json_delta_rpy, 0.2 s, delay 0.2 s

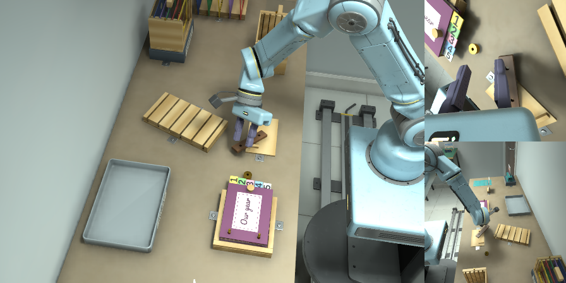R 493 62 869, 11 60 -80, 71 -61 -35, 36. Camera 474 866 1859, 7 -62 -78, -99 -14 3

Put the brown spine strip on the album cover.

{"arm": {"position": {"x": 0.3, "y": -5.7, "z": -1.6}, "rotation": {"roll": -1.7, "pitch": -4.4, "yaw": -0.9}}}
